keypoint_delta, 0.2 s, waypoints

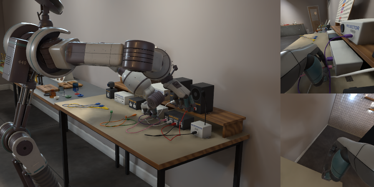R 227 534 1672, 21 97 15, 58 0 -81, 20, tips 24 30 133, 25 86 135, 9 54 93. L 77 748 2212, 23 88 41, 73 12 -68, 0, tips 21 -44 133, 28 -70 137, 9 -56 78. Base. Camera 1571, 0 26 97, 100 0 0

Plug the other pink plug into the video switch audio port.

R500500500503501496498501504t500500500i500500500m500500499 L505500502500500502500500502t507472483i506529478m500500500 B500500500
